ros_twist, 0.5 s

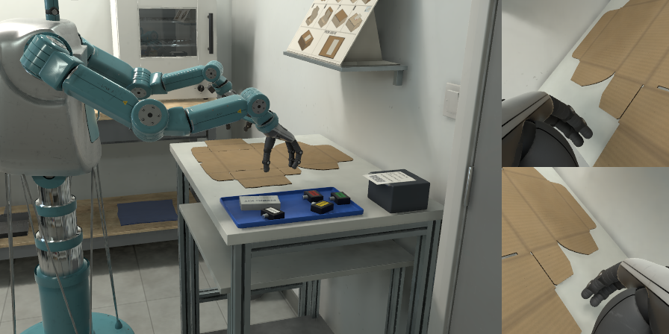R 662 -264 973, -2 0 -100, 94 33 -2, 74, tips 15 2 125, 21 91 126, 4 92 125. L 633 219 975, -8 2 -100, -98 18 8, 49, tips 15 -15 124, 21 -79 126, 4 -79 125. Base. Camera 245 -1696 1442, 21 93 -30, 98 -22 1

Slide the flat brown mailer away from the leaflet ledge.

right_twist: {linear: {x: 0.005, y: 0.001, z: -0.025}, angular: {x: -0.03, y: 0.07, z: 0.00}}
right_gripper: {position: 0.074}
right_thumb: {thumb_x: 0.000, thumb_y: 0.000, thumb_z: 0.000}
right_index: {index_x: 0.000, index_y: 0.000, index_z: 0.000}
right_middle: {middle_x: 0.000, middle_y: 0.000, middle_z: 0.000}
left_twist: {linear: {x: 0.010, y: -0.006, z: -0.027}, angular: {x: 0.01, y: 0.07, z: -0.02}}
left_gripper: {position: 0.049}
left_thumb: {thumb_x: 0.000, thumb_y: 0.000, thumb_z: 0.000}
left_index: {index_x: 0.000, index_y: 0.000, index_z: 0.000}
left_middle: {middle_x: 0.000, middle_y: 0.000, middle_z: 0.000}
cmd_vel: {linear: {x: 0.000, y: 0.000}, angular: {z: 0.000}}
